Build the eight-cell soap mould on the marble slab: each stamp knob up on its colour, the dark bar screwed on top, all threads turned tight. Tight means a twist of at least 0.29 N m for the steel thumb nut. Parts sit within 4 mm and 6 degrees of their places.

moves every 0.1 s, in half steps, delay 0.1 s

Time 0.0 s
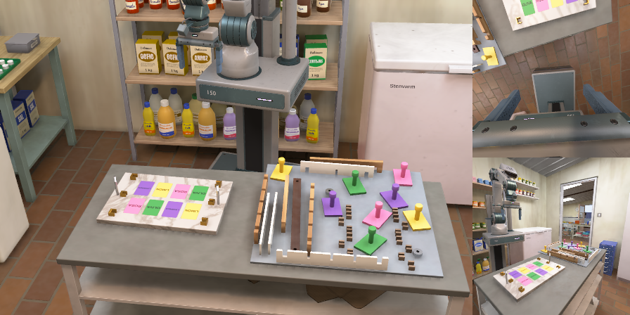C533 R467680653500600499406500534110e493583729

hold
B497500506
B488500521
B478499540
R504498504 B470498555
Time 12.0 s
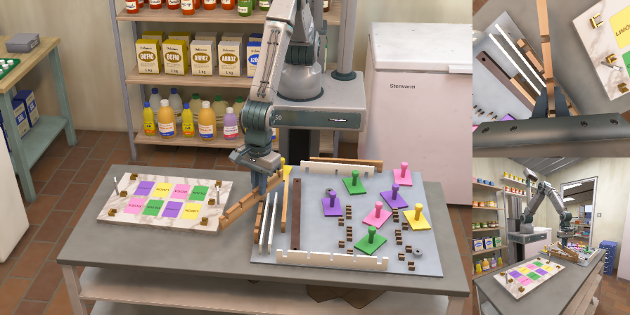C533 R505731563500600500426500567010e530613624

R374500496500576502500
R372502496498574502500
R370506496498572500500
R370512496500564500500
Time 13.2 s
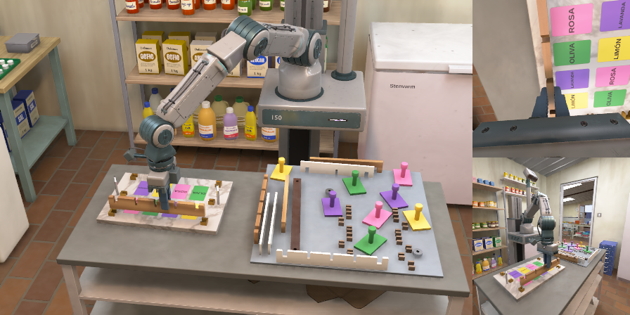C533 R445740562500600499519501598010e503641616

hold
hold
R500504502
R500508502
R500512500
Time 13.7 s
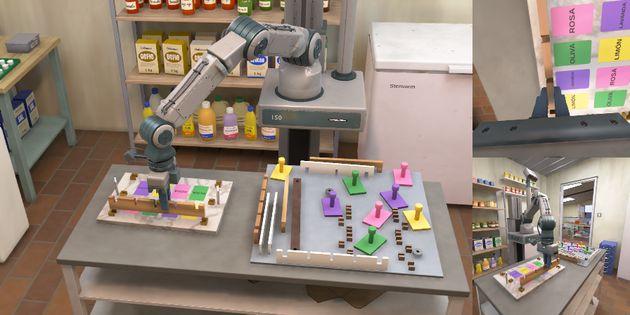C533 R445740562500600499519501598010e503641616

R500512500
R500510500
R500508500
R500508500
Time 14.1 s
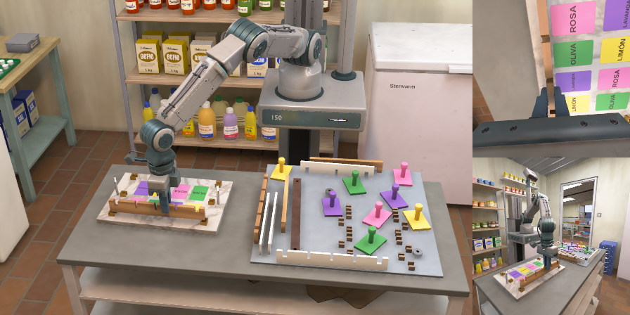C533 R445742562500600499519501598010e502643615

R500508500
R500508500
R500508500
R500510500
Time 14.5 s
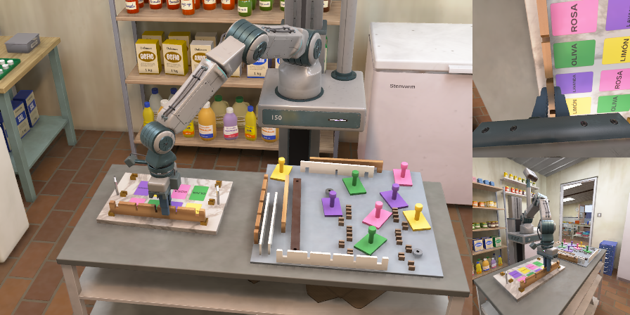C533 R445744562500600499519501598010e502644615

R500508500
hold
hold
R500502500
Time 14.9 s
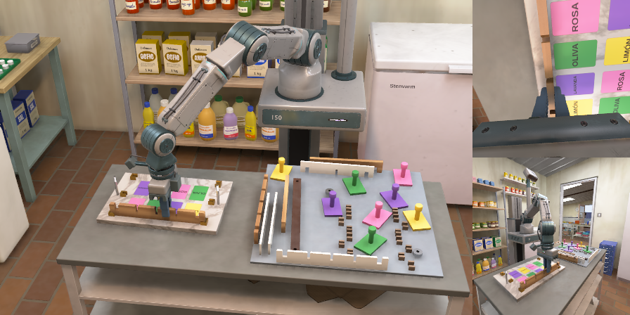C533 R445746562500600499519501598010e502645615

hold
R500502500500500500511
hold
hold
hold
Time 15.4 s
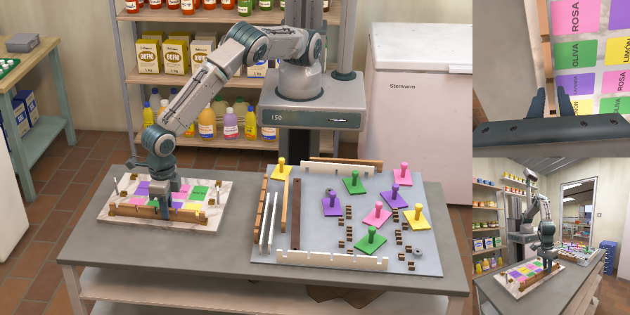C533 R445746562499600499519501598021e502645614

hold
R500500500
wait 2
R502482500
R504462500
R518446492
R538446483
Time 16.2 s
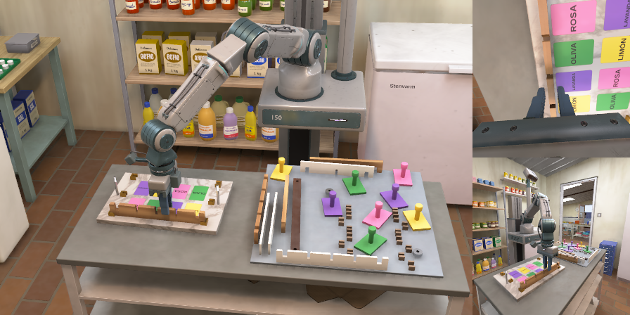C533 R446741562499600499519501598021e503643615

R563456471
R585468460
R603482452502498500500
R613492448
